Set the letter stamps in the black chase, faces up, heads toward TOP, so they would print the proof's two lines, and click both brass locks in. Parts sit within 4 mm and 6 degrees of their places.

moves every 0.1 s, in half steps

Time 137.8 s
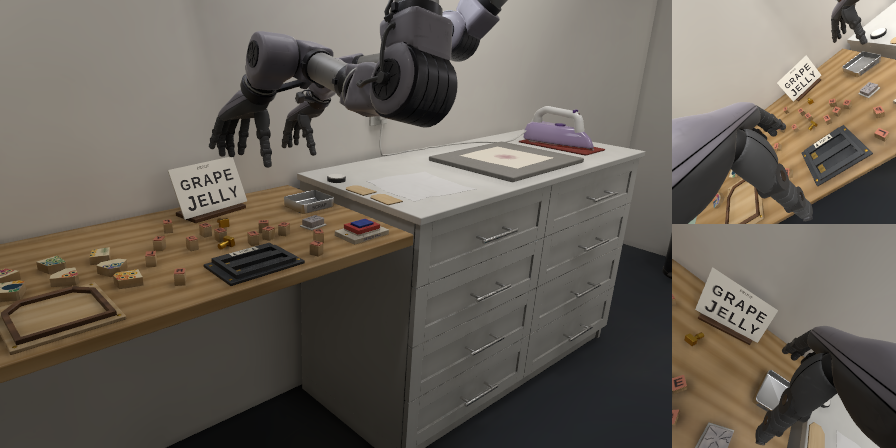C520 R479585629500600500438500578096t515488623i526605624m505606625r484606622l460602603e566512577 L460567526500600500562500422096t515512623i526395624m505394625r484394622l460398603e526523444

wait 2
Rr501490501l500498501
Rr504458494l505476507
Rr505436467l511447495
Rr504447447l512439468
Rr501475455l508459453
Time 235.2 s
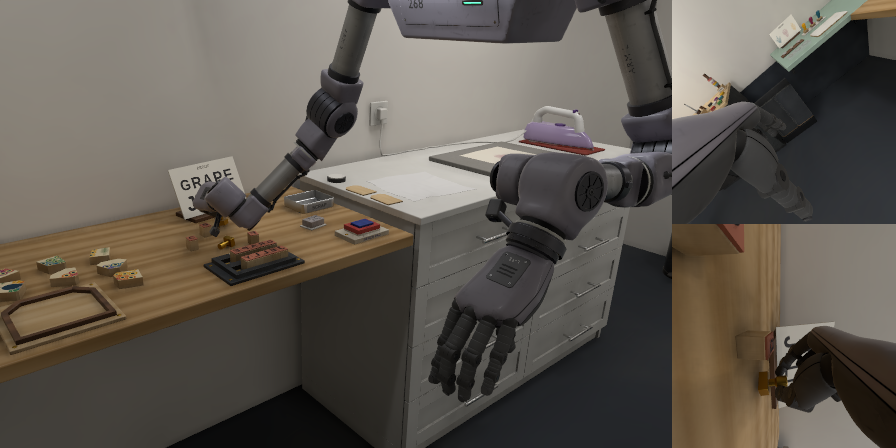C520 R426627613525559577411482542003t511535623i522561625m505545562r488543556l472541551e500553576 L541595393500600500580500560096t515512623i526395624m505394625r484394622l460398603e625551456

Rt501497500i500503500
Rt503492500i501507500m500499503r500499503l500499502
R500498500t504489500i501508500m500499506r500499505l501498505
R498488501t503492500r500499505l501497506
R499476498t501496501i500502501m500500506r500499505l500498506
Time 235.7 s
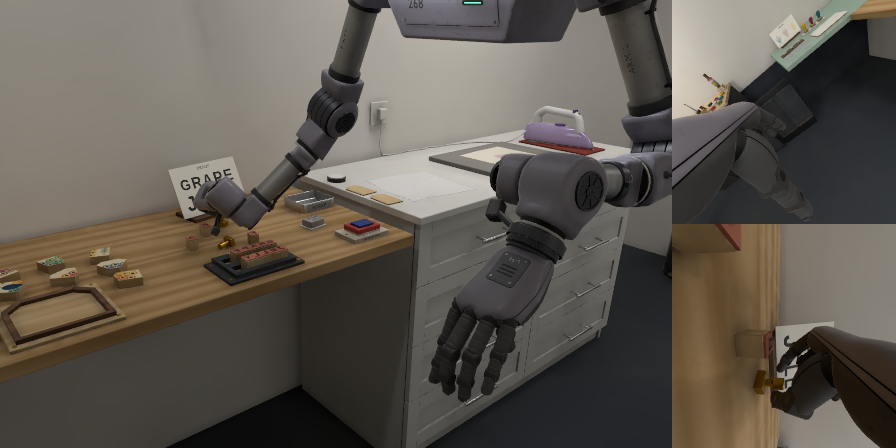C520 R426626613525559577411482543016t514525624i522569625m505544567r488542560l473538555e501553577 L541595393500600500580500560096t515512623i526395624m505394625r484394622l460398603e625551456

R502470486500502500500t500500501m500500506r500499505
R505472469498506501500i500499500m500500505r500499504
R510484443496514501500r500499503l500500501
R513494416494520502500m500500502
R516500397494524502500
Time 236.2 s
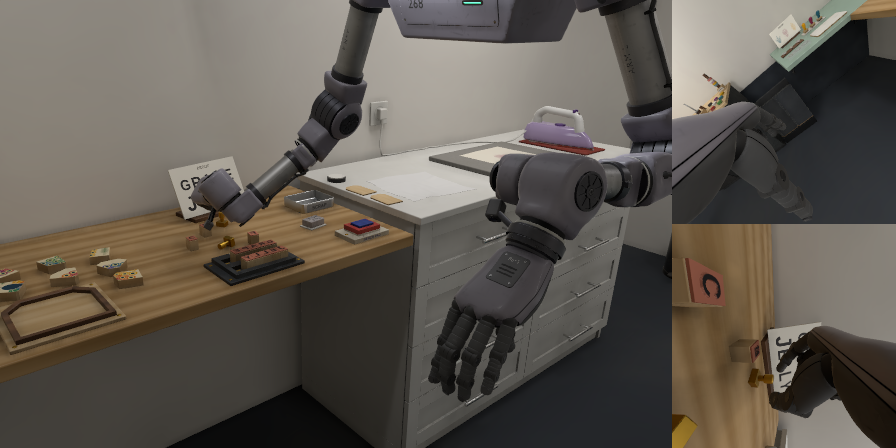C520 R428621601531562572416482551016t514525625i522568625m505544574r489540566l473538559e502555574 L541595393500600500580500560096t515512623i526395624m505394625r484394622l460398603e625551456

R517504391492524503500
R516512397494524505500
R517520408495522504500
R512518429497516502500
R507514458497510500500
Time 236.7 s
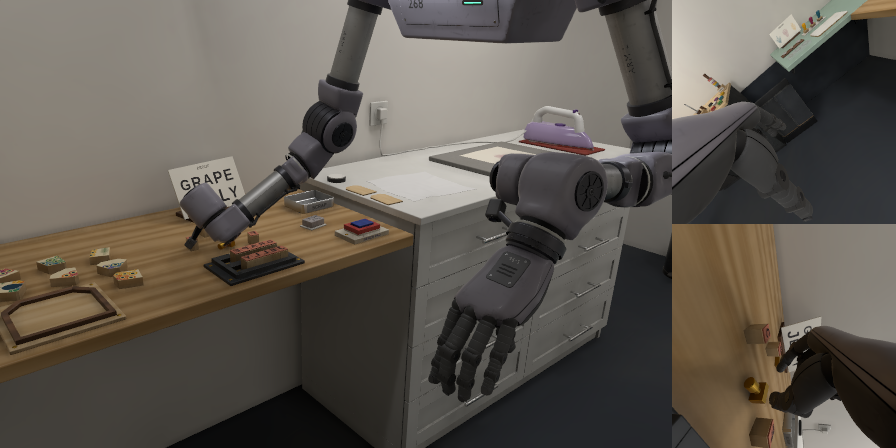C520 R433625575542567562428483567016t514525625i522568625m505544574r489540566l473538559e498558554 L541595392500600500580500560096t515512623i526395624m505394625r484394622l460398603e625551456

R503510483
R501506494
hold
hold
hold
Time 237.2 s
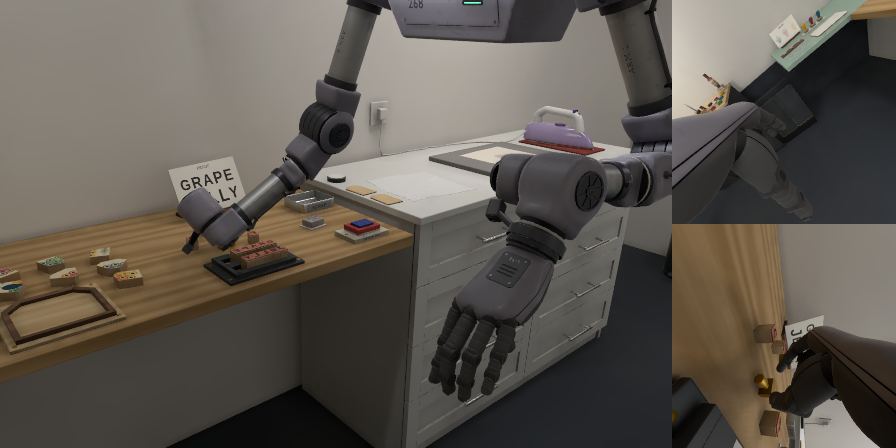C520 R433626573543567560429484569016t514525625i522568625m505544574r489540566l473538559e497557551 L541595393500600500580500560096t515512623i526395624m505394625r484394622l460398603e625551456

R500516503t501504500i500497500
R500530503t501506500i500496500
R500530500i500496500
R500522500t500505500i500495500
R500514500t500504500i500496500
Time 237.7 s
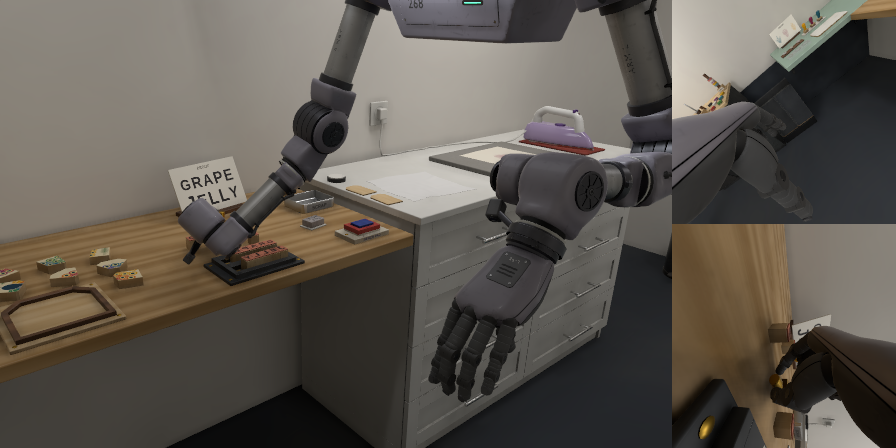C520 R434632573544567560429484569007t515531625i522563626m505544574r489540566l473538559e494556548 L541595393500600500580500560096t515512623i526395624m505394625r484394622l460398603e625551456

R500506500500500503500t500505500i500495500
Rt500505500i500495500
Rt500503500i499495500
Rt501510497i499491497m500500499r500500499l500500499
R501500502t503519493i499482492m500500497r500500497l500500498
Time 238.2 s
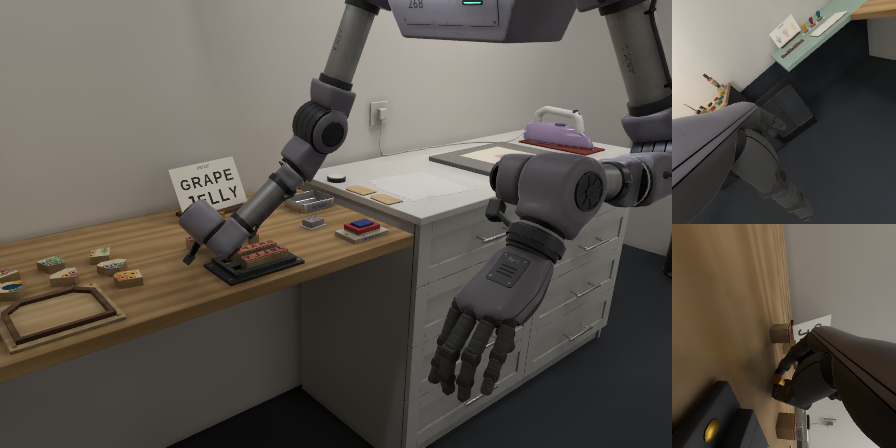C520 R433632573543567560430483569002t514534625i522559626m505544574r489540566l473538559e494556547 L541595393500600500580500560096t515512623i526395624m505394625r484394622l460398603e625551456

R501496502t503523490i498479489l500500497
R501490502499500498500t503514495i499487494m500500497r500500497
R502478506492500493500t503512496i499489496m500500497r500500497l500500498
R507468512483498487500i499490496m500500497l500500498
R514462522467494479500t504513496i499488496m500500497r500500497l500500498
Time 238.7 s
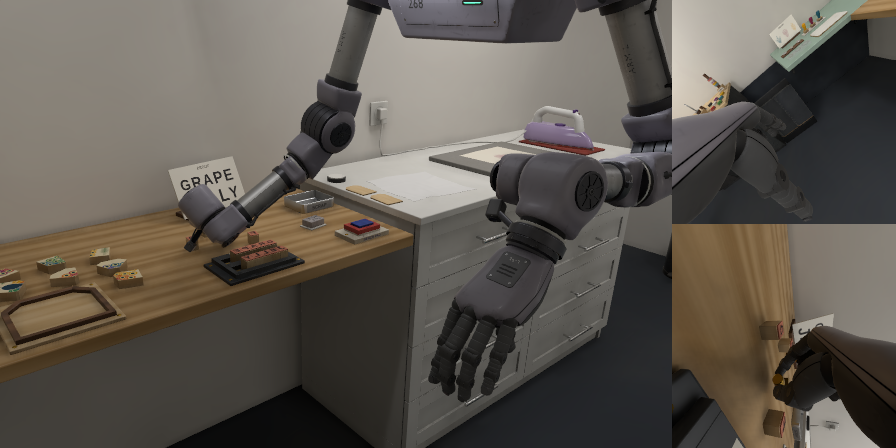C520 R435627575547570554428494569002t513535624i522559625m505544569r489540561l473538555e498557554 L541595393500600500580500560096t515512623i526395624m505394625r484394622l460398603e625551456

R519460526454488474500t505517494i499484493m500500497r500500497l500500498
R519466526438480473500t505520493i499481492m500500497l500501498
R519478523425474475500t505522491i498479490m500500497r500501497l500501498
R516486518416466480500t505525489i498476488m500500497l500501498
R512490513411462486500t506526489i498475488
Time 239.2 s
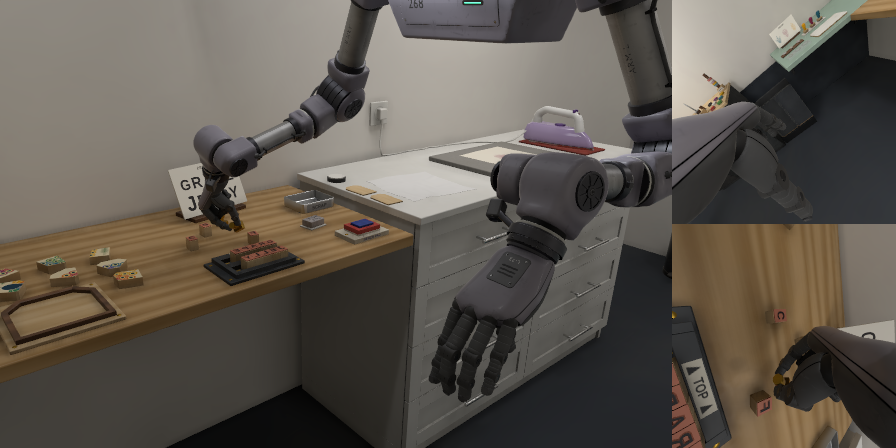C520 R440622580554582517419547534000t513536624i521559625m505544564r488541557l473539552e505547592 L541595393500600500580500560096t515512623i526395624m505394625r484394622l460398603e625551456

R506494505412462495500m500501498r500501499l500501499
R502500499417464501500
R493502498425468505500r500502499l500501499
R487504499437474512500
R482508503445478516500
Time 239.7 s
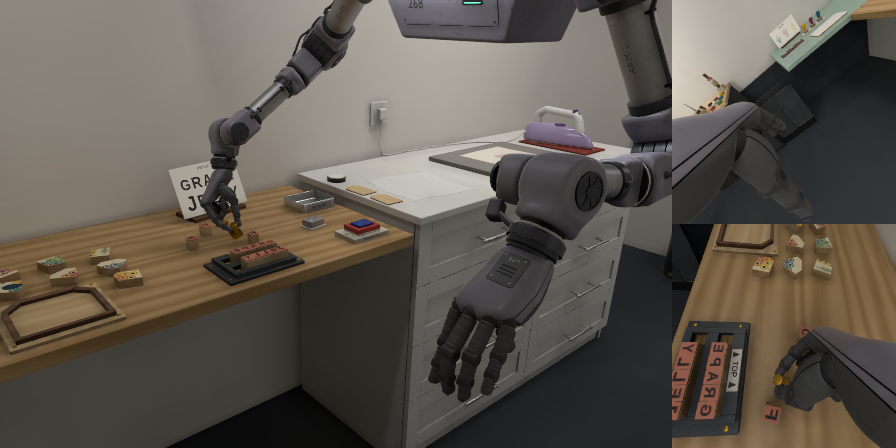C520 R440622578553582478416547473001t512536624i521558625m505545563r488543556l472540551e496520617 L541595393500600500580500560096t515512623i526395624m505394625r484394622l460398603e625551456

R482512503450480517500
R477512502453480520500
R474512499454480521500
R479508495466486518500t508526489
R485506493477490512500
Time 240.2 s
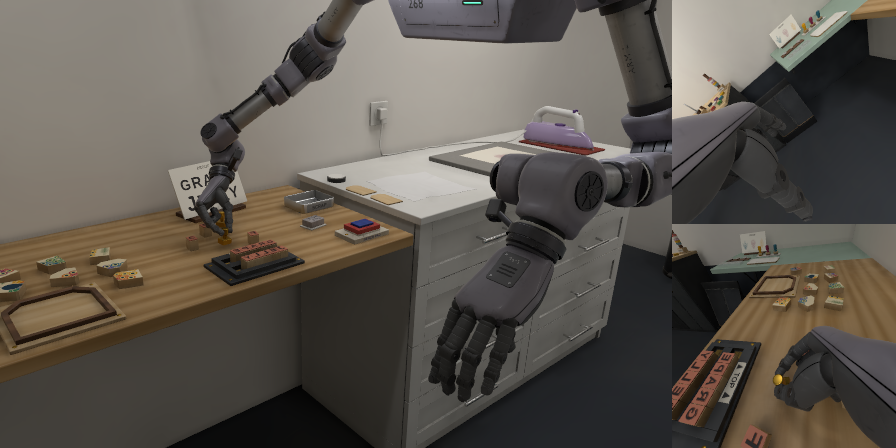C520 R435625576545577455418517446001t512536624i521558625m505545563r488543556l472540551e489526610 L541595393500600500580500560096t515512623i526395624m505394625r484394622l460398603e625551456

R492510499
R497514500
R501516502500500500500
R501512502
R498506501
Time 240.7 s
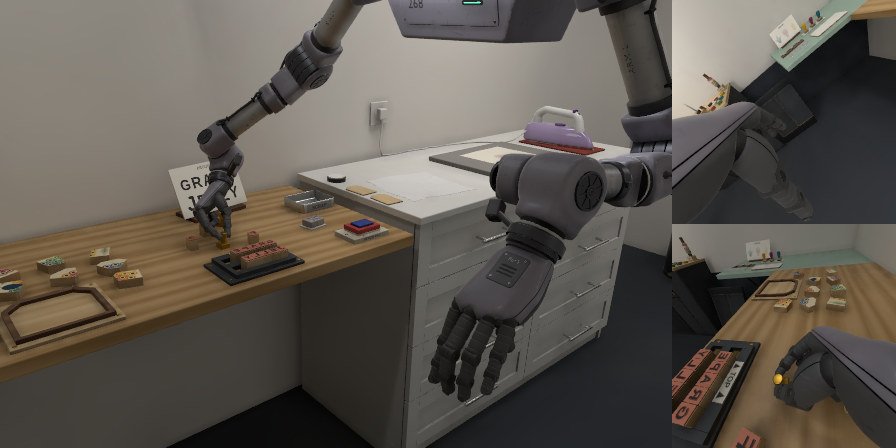C520 R434628576545576454418514444001t513536624i521558625m505545563r488543556l472540551e486531605 L541595393500600500580500560096t515512623i526395624m505394625r484394622l460398603e625551456

R500506503t509526489i498475487
R501506502
R501506502
hold
hold
Rt505520492i499481491
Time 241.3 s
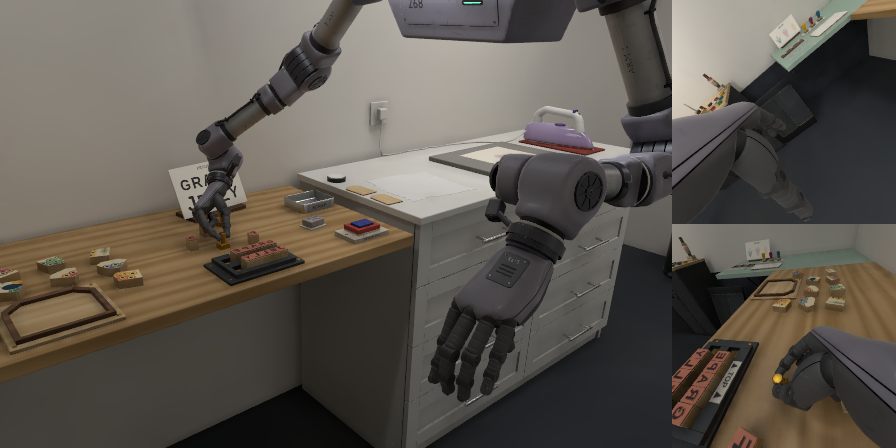C520 R433628576545576454418514444001t515535624i521558625m505545563r488543556l472540551e485531603 L541595393500600500580500560096t515512623i526395624m505394625r484394622l460398603e625551456

R504502499t501507498i499493498
Rt500499500i500501500
R503502500
Rt501499500
Rt501499500i500500499
Rt500497500i500502500
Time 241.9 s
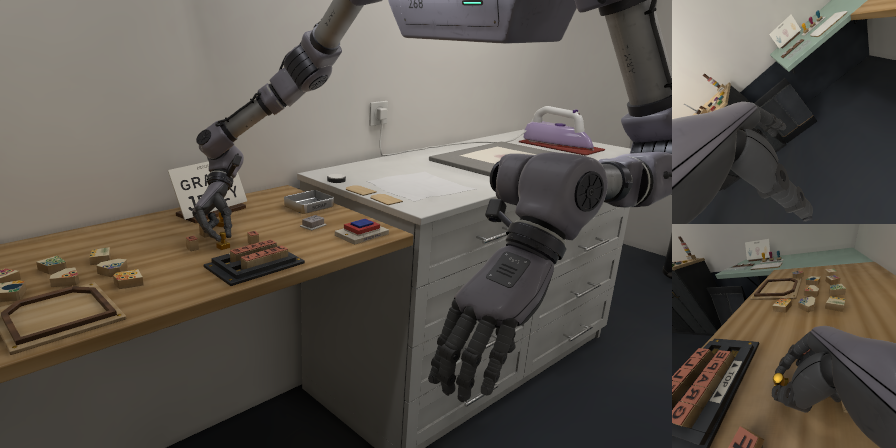C520 R434628576545576454418514444005t515533624i522561625m505545563r488543556l472540551e486531604 L541595393500600500580500560096t515512623i526395624m505394625r484394622l460398603e625551456

R501496502t500492500i500507500m500499503r500499503l500499502
R501482502t500491500i501510500m500499507r500497506l500499504
R498466501i500507500m500498507r500497506l500499504
R498454501t500497500i500502500m500500507r500498506l500499505
R500452500m500500505r500500505l500499505
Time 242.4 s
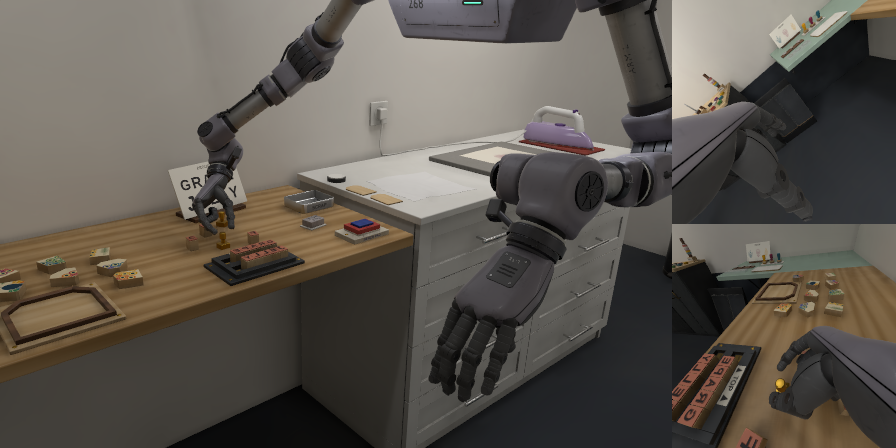C520 R434622577545577454418515444017t515524624i523570625m505543570r489540562l473538555e487525610 L541595393500600500580500560096t515512623i526395624m505394625r484394622l460398603e625551456

R502470499
Rr500500502
hold
hold
hold
Rt500497501i500505502m500500505
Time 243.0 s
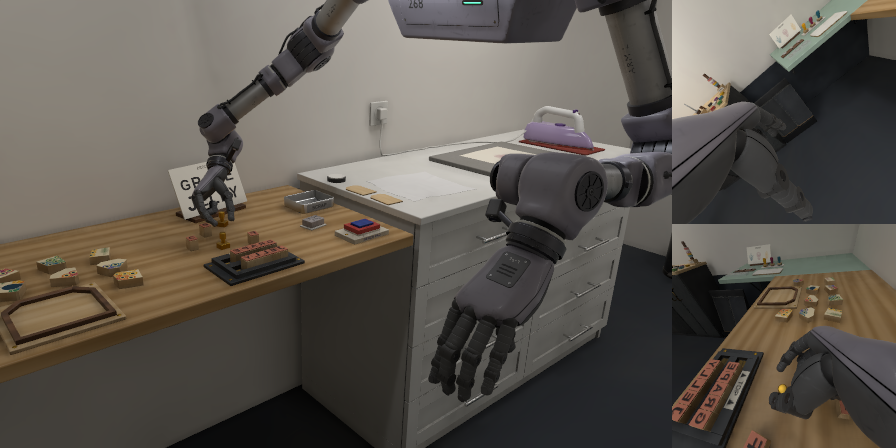C520 R434618577545577454418515444017t515524624i522569625m505543574r489540566l473538559e487521613 L541595393500600500580500560096t515512623i526395624m505394625r484394622l460398603e625551456

Rt500486502i502517503m500505523
Rt500473501i502526502m500527544
Rt500469498i503530497m500552545
Rt500476497i502521496m500556529
Rm500540508
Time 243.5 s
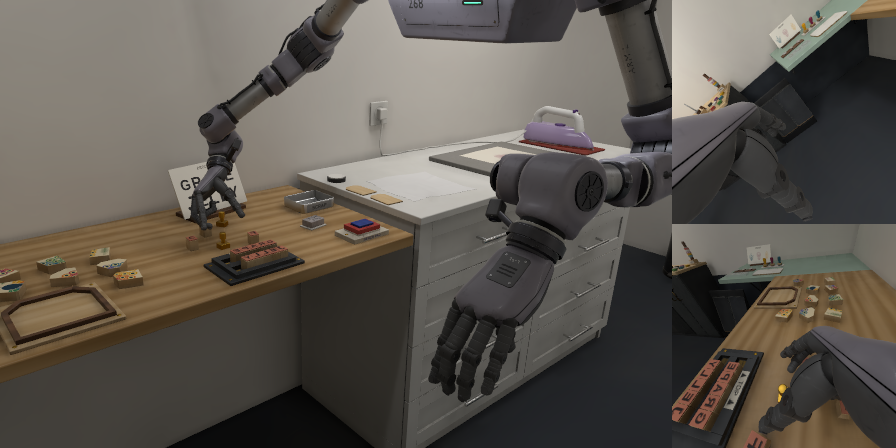C520 R434618576545576454418515444086t515493624i525600626m505588625r489540566l473538559e487521613 L541595393500600500580500560096t515512623i526395624m505394625r484394622l460398603e625551456

Rm500519500
hold
Rt500501501i500498501m500498500
R500500500502498503500t500505501i499494501m500492500
R502498499505494506500t500508502i499491501m500489500
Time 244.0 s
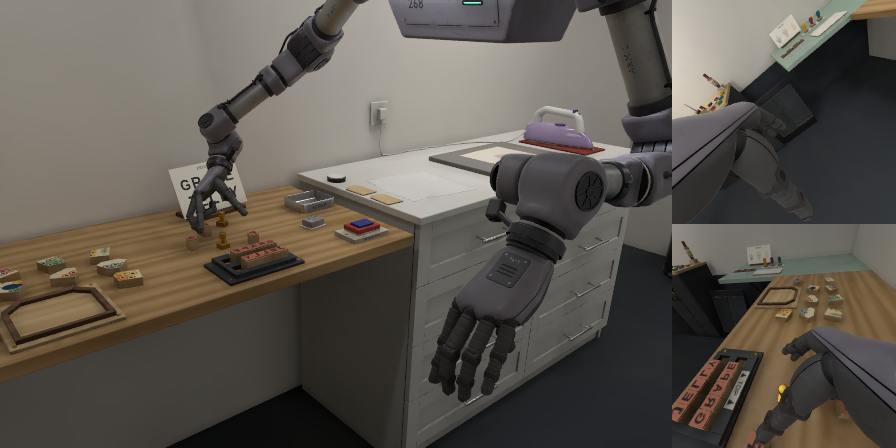C520 R434618576544577454418514444096t515489623i526603625m505603625r489540566l473538559e487521613 L541595393500600500580500560096t515512623i526395624m505394625r484394622l460398603e625551456

R500498497508486511500t500511501i499490500m500489500
R500498497512482513500t500511501i499490500m500489500
R501498494515478517500t500509500i499490500m500489500
R504498495515476521500i499489500m500489500
R504498495514474522500t500502498i499489500m500489500
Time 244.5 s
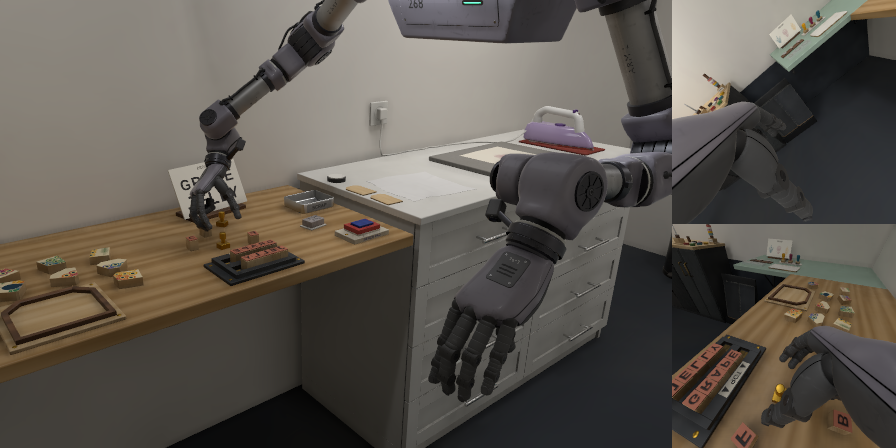C520 R434618576539587471427510432067t515504625i524586626m505585625r489540566l473538559e487517616 L541595393500600500580500560096t515512623i526395624m505394625r484394622l460398603e625551456

R505498496514474522500t500504499i499490500m500488500
R504498495512474523500t500508500i499490500m500488500
R504498495509474523500t500510500i499489500m500493500
R505498496509474523500t500511500i499494500m500495500
R505498496510474525500t500511500i500495500m500497500
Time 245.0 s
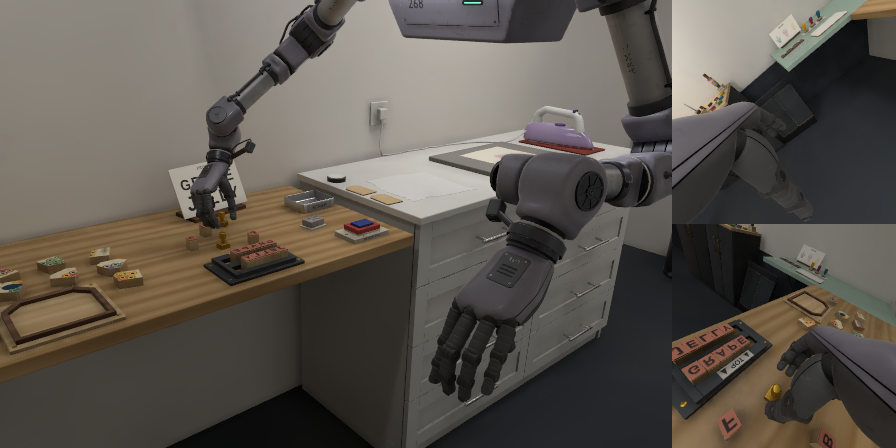C520 R435618576524596489444505417042t515514624i523570626m505571625r489540566l473538559e488513619 L541595393500600500580500560096t515512623i526395624m505394625r484394622l460398603e625551456

R506500495509474526500t500511500
R506502498508474524500t500503499i500496499m500497499
R506506498507474522500t501511498i499493498m500493498r500500498l500500499
R503508498504476519500t500501500i500500499m500499500r500500501l500500501
R503510498503484515500t500502500i500501500m500499500r500500501
